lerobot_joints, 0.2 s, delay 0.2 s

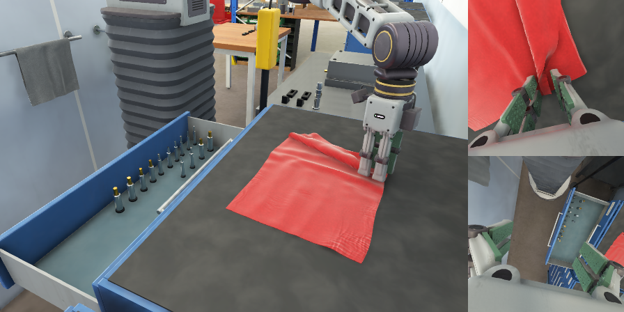R joints 118 13 -81 91 -62 104 -97, 424 75 626, 0 0 -100, 0 100 0, 112. L joints 72 73 -86 39 95 -74 35, 481 852 223, 2 6 -100, -94 35 0, 29. Torso joints 472. Camera 1079 810 565, -77 -35 -52, -42 91 1
{"right_j1.pos": 118.2, "right_j2.pos": 13.5, "right_j3.pos": -80.8, "right_j4.pos": 91.1, "right_j5.pos": -61.5, "right_j6.pos": 103.9, "right_j7.pos": -96.6, "right_grip.pos": 100, "left_j1.pos": 72.5, "left_j2.pos": 73.1, "left_j3.pos": -86.5, "left_j4.pos": 39.1, "left_j5.pos": 95.1, "left_j6.pos": -74.2, "left_j7.pos": 35.0, "left_grip.pos": 25, "t1.pos": 472.2}

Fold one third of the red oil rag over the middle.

{"right_j1.pos": 118.2, "right_j2.pos": 13.5, "right_j3.pos": -80.8, "right_j4.pos": 91.1, "right_j5.pos": -61.5, "right_j6.pos": 103.9, "right_j7.pos": -96.6, "right_grip.pos": 100, "left_j1.pos": 71.8, "left_j2.pos": 72.1, "left_j3.pos": -86.4, "left_j4.pos": 37.9, "left_j5.pos": 95.2, "left_j6.pos": -73.7, "left_j7.pos": 34.8, "left_grip.pos": 16, "t1.pos": 472.2}
